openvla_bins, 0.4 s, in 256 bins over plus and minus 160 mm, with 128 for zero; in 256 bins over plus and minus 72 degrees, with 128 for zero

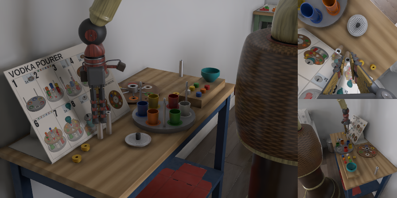R -162 55 1211, 1 91 41, 17 41 -90, 17. Camera 1448, -1 -91 -41

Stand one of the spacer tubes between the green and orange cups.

130 83 108 128 128 128 25
